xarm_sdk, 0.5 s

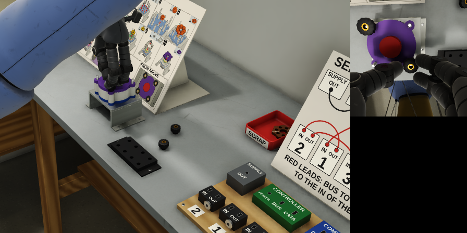R 585 -48 135, 0 0 -100, -20 -98 0, 16, tips 0 -20 177, 15 19 178, -15 18 178. Camera -159 -977 832, 60 57 -56, 71 -70 5
arm.set_servo_cartesian([584.5, -48.1, 135.0, -179.9, -0.2, -11.8])
arm.set_gripper_position(90)
arm.move_thumb(0.0, -19.9, 176.7)
arm.move_index(15.2, 18.9, 178.2)
arm.move_middle(-15.2, 18.3, 177.9)

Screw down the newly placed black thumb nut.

arm.set_servo_cartesian([582.1, -48.6, 135.7, -180.2, -0.2, 42.5])
arm.set_gripper_position(94)
arm.move_thumb(0.0, -20.1, 177.5)
arm.move_index(15.2, 18.6, 178.2)
arm.move_middle(-15.2, 18.7, 177.6)
